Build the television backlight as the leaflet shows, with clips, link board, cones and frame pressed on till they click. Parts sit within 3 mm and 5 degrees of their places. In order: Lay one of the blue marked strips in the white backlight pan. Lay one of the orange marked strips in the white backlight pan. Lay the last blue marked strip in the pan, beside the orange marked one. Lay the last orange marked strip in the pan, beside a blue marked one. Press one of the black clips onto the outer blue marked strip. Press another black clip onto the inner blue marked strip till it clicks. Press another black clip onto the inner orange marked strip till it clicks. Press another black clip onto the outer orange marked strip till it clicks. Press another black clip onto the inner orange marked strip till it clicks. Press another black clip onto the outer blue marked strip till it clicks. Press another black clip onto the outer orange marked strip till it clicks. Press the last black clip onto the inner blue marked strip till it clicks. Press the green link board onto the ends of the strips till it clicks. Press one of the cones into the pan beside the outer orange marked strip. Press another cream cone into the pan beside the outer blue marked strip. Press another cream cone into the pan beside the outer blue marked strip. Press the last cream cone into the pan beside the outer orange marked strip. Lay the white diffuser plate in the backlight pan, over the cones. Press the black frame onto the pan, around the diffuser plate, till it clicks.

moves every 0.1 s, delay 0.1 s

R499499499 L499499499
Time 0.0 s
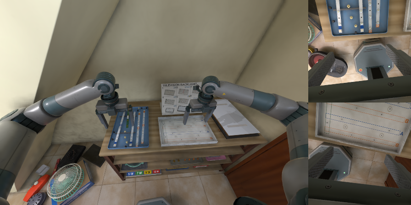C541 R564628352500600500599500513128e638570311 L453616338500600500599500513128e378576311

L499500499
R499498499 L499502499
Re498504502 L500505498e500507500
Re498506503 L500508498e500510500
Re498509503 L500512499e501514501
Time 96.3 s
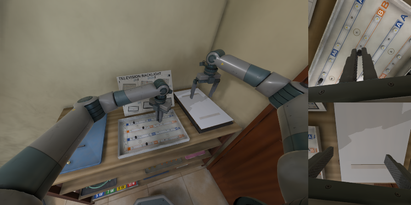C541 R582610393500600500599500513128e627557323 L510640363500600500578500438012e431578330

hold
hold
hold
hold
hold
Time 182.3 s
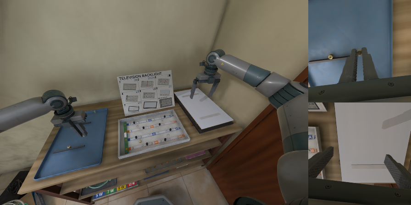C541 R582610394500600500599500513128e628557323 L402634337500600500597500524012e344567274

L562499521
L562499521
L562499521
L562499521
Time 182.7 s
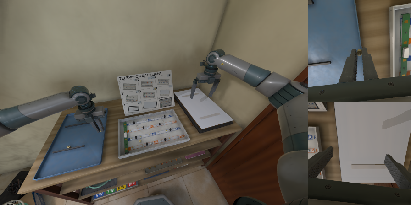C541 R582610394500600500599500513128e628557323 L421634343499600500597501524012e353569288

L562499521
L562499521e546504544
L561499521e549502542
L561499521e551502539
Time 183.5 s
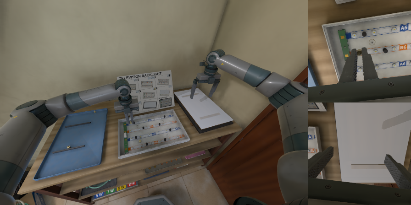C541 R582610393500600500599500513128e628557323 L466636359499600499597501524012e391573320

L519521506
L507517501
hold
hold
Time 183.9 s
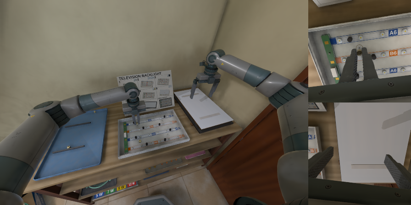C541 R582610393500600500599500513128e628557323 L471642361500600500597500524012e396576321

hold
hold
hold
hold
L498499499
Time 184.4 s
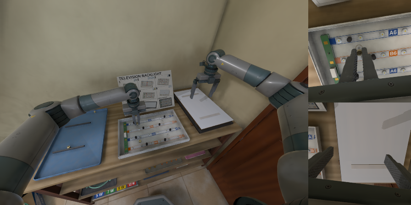C541 R582610393500600500599500513128e628557323 L471642361500600500597500524012e396576321

hold
hold
hold
L499506499
L499512499
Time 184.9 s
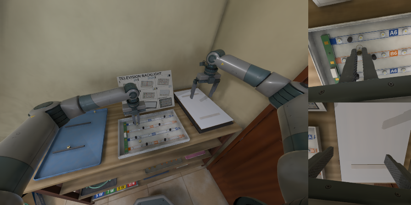C541 R582610393500600500599500513128e628557323 L471642361500600500597500524012e395577321

L499516499
L499516499
L500514499
L500513499
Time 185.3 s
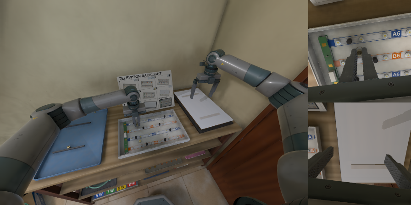C541 R582610393500600500599500513128e628557323 L471647361500600500597500524013e396580320

L499512499
L499513498
L499514498
hold
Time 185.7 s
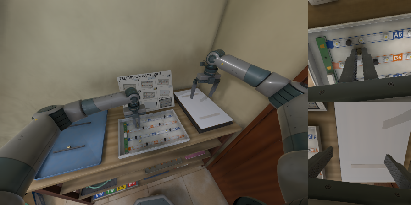C541 R582610394500600500599500513128e628557324 L471649362500600501597500524012e396581321

L499510498
L499506498
L499501498
L499497498
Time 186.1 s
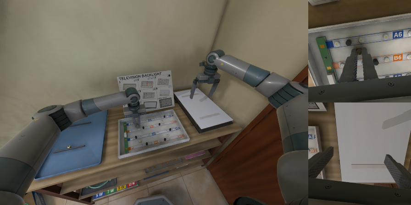C541 R582611394500600500599500513128e628557323 L471648362500600500597500524012e396581321

hold
hold
hold
L500496498500500500510
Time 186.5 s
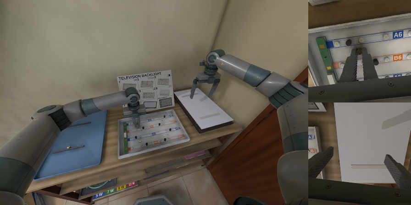C541 R582610393500600500599500513128e628556322 L471648361500600500597500524012e396581320

hold
hold
L499499499
L499493500e500494502
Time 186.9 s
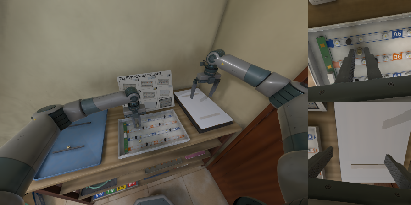C541 R582610393500600500599500513128e628557323 L471648361500600500597500524022e396580320

L499480500e498486503
L492467502
L479462506
L464469511
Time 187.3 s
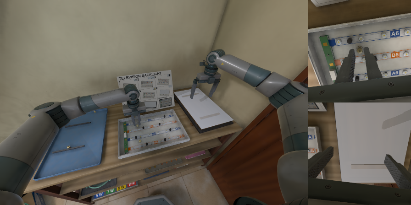C541 R582610393500600500599500513128e628556323 L470640361500600500597500524022e393574321

L451481516
L444493519
L441498520
L441499520
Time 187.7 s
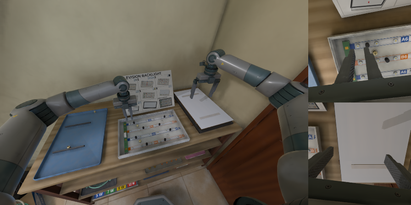C541 R582610393500600500599500513128e628556323 L453634368500600500597500524022e383571316

L441499520
L441499521e479493486
L441499521
L441499521
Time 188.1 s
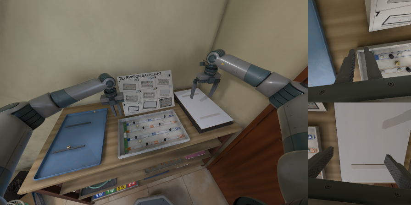C541 R582610393500600500599500513128e628556323 L433634375500600500597500524022e375569311

L441500520
L441500520
L441500520
L441499520
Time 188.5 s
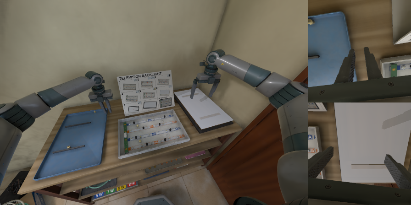C541 R582610393500600500599500513128e628557323 L412634383500600499597500524022e371568308

L442499520e500493501
L444501519
L447504518
L457509514
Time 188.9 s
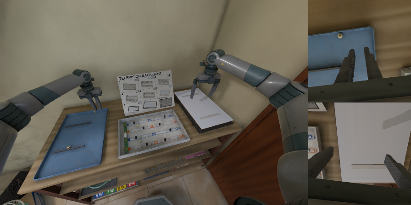C541 R582610393500600500599500513128e628557323 L394635390500600499597500524022e371566308

L472516509
L486518504
L495512501
hold
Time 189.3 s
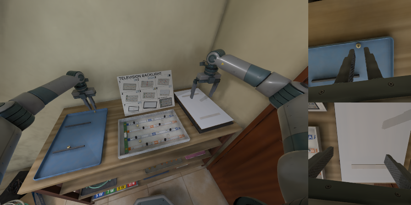C541 R582610393500600500599500513128e628556322 L382640394500600499597500524022e373568309

hold
hold
L500499499
L500503499
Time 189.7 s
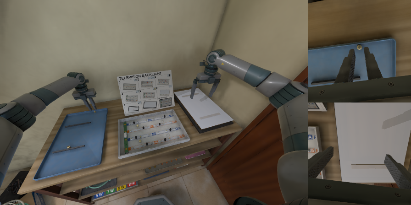C541 R582610393500600500599500513128e628556323 L382641394500600500597500524022e373568309

L500511499
L500518498
L500521498
L500517499
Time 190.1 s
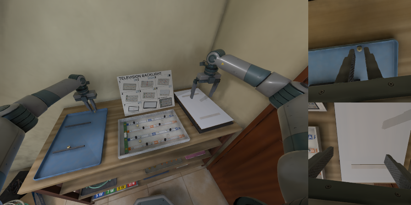C541 R582610393500600500599500513128e628556323 L382646394500600500597500524022e374571309

hold
hold
hold
L501499498500500500477
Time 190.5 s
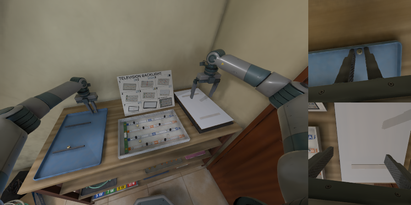C541 R582610393500600500599500513128e628556323 L382649394500600500597500524022e374572309

hold
hold
hold
L500499499
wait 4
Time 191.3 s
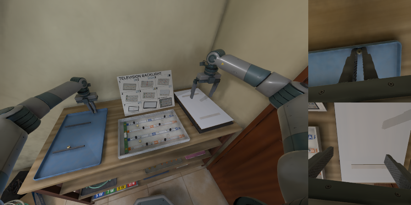C541 R582610393500600500599500513128e628556323 L382649394500600500597500524013e374572309

L501499499
hold
hold
L500499498
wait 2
L500484499
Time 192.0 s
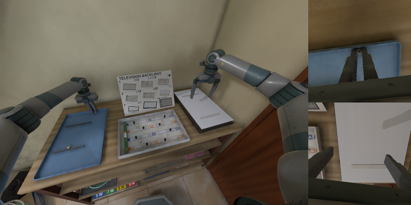C541 R582610393500600500599500513128e628556323 L382649394500600500597500524013e374572309

L503469498
L515459497e498480502
L531462493e499482502
L547473490e503489504
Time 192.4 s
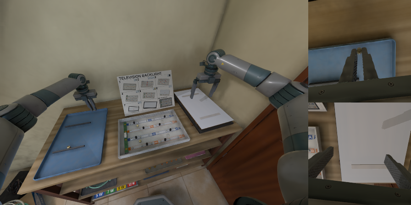C541 R582610393500600500599500513128e628556322 L384641394500600500597500524013e373568309

L558487488e507498505
L564496488
L565499488
L566499488
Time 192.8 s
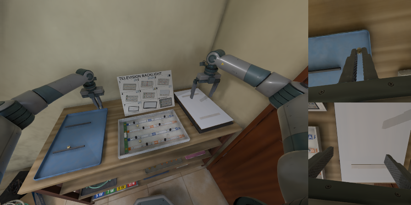C541 R582610393500600500599500513128e628557323 L405634390499600500597501524013e375566311

L566499488
L566499488500500499500e524503516
L565499488
L565499487
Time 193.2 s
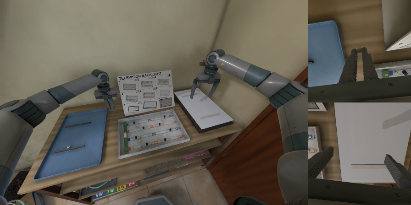C541 R582610393500600500599500513128e628557323 L426634387499600500597501524013e380568314

L565499487
L565499487
L565499488
L565499488e540503518
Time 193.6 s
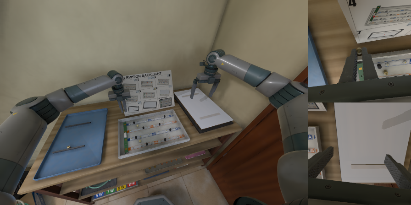C541 R582610393500600500599500513128e628556323 L452634382500600500597500524013e393570322

L565499488e543501518
L564499488e543500516
L565499488
L565499488
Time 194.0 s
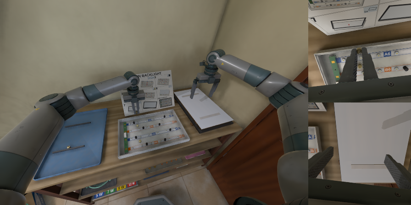C541 R582610393500600500599500513128e628556323 L475634378500600500597501524013e408570327

L565499487
L564499487
L563500488
L559503489
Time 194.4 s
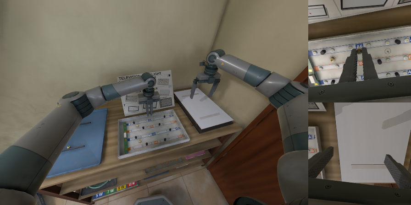C541 R582610393500600500599500513128e628556323 L495634374500600500597500524013e422571330

L552508490e548503503
L536516492
L520521495
L508517497
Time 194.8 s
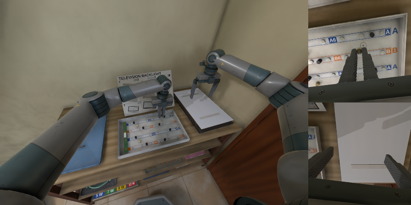C541 R582610393500600500599500513128e627556323 L514638371499600500597501524013e439573331

hold
hold
hold
hold
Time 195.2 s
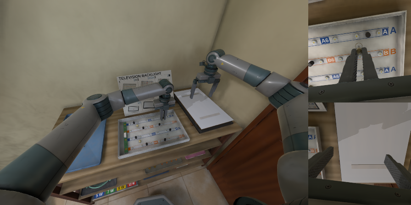C541 R582610393500600500599500513128e628556323 L516642370500600500597500524013e440574331

L499506500
L498512500
L498516500
L498515499
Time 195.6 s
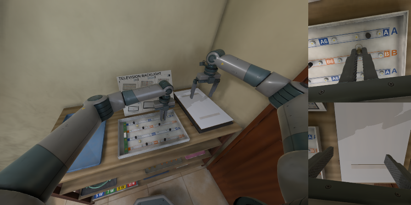C541 R582610393500600500599500513128e628556323 L516645371500600500597500524013e440576331

L499514499
L499513498
L500512499
L500513498
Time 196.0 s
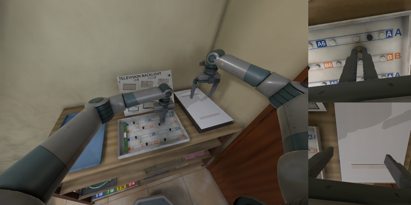C541 R582610394500600500599500513128e628557323 L515649371500600500597500524013e440579331

L500514499
L500513498
L500510498
L500505498
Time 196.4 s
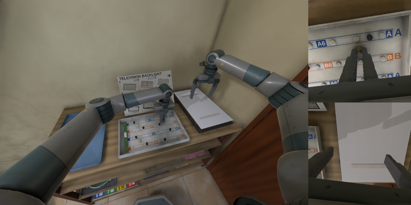C541 R582610394500600500599500513128e628557324 L516649372499600501597500524012e441579331

L500501498
L500497498
L500496498
hold
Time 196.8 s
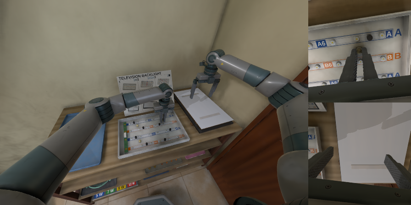C541 R582610393500600500599500513128e628556323 L515648371500600500597500524012e440579330

hold
hold
hold
L500496498500500500510
hold
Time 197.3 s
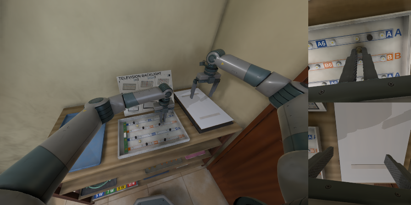C541 R582610393500600500599500513128e628556322 L515648371500600500597500524012e440579330

hold
L499499499
L499497500
L499485499
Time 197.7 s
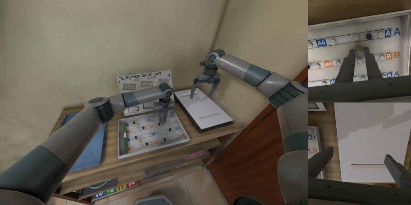C541 R582610393500600500599500513128e628556323 L515648371500600500597500524022e440578330

L496472498e497483504
L484464495
L468465493
L452475490
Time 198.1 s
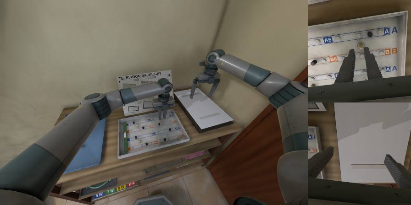C541 R582610393500600500599500513128e627556323 L511637370500600500597500524022e434572331

L442487487
L438496485
L437500485e441500487
L437499486e442499484
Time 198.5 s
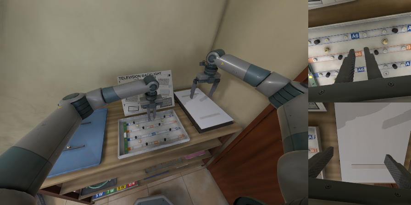C541 R582610393500600500599500513128e628556323 L491634366500600501597500524022e414572328

L437499486
L436499485
L436500485
L436499485
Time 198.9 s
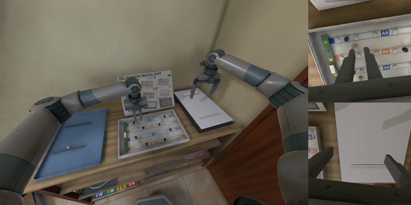C541 R582610393500600500599500513128e628557323 L471634362500600501597500524022e398572323

L437499485
L437499485e451496469
L437500486e453495467
L436500486e455494465
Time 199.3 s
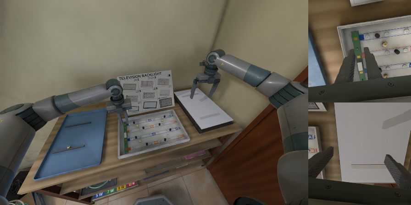C541 R582610393500600500599500513128e628557323 L446634357500600500597500524022e375571310

L437500486
L437499486
L437499486
L437499486
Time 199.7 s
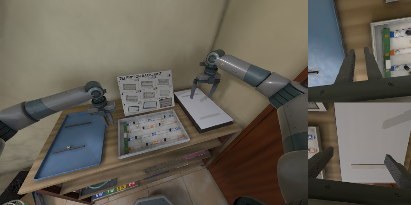C541 R582610393500600500599500513128e628557323 L424634352500600500597500524022e360570296

L437499485
L437499485
L437499485e473492460
L438499483e475491459
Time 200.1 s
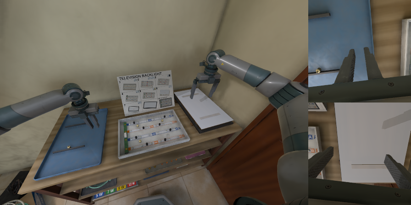C541 R582610394500600500599500513128e628557323 L402634348500600500597500524022e348568281

L440499479e477492458
L446500469e477491453
L453500460
L462502455
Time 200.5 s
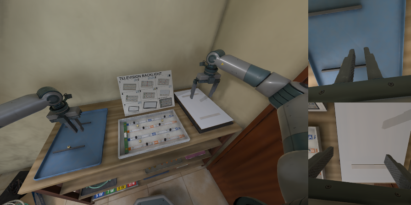C541 R582610394500600500599500513128e628557323 L382635338500600500597500524022e340564264

L471505455
L481513465
L490519478
L496516490
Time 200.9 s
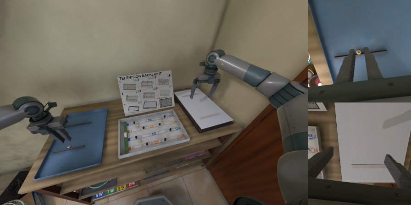C541 R582610394500600500599500513128e628557323 L374638326500600500597500525022e335563250

hold
hold
hold
L501507499
L502515499
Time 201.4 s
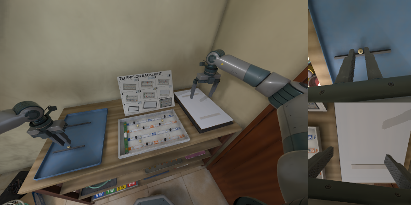C541 R582610394500600500599500513128e628557323 L373641325500600500597500524022e335564249

L502521499
L501520499
L500513499
hold
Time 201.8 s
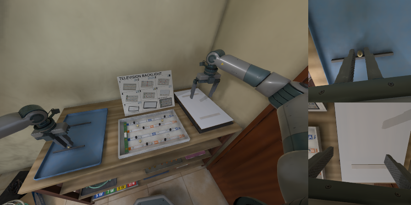C541 R582610394500600500599500513128e628557323 L374648325500600500597500524022e336566250

hold
hold
L501499499500500500477
hold
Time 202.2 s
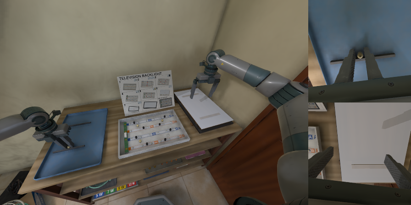C541 R582610394500600500599500513128e628557323 L374649325500600500597500524022e336566250

hold
L500499500
hold
hold
hold
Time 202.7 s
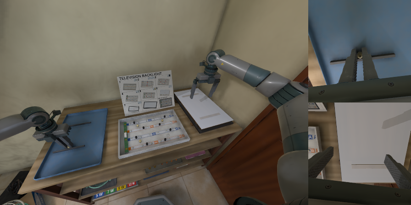C541 R582610394500600500599500513128e628557323 L374649325500600500597500524013e336566250

L500485499
L502470501
L508460511
L517461523
L529473535e512499544
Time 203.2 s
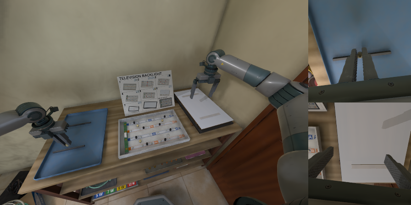C541 R582610394500600500599500513128e628557323 L375639327500600500597500525013e336564254

L539487541
L550496534
L558499523
L563498511
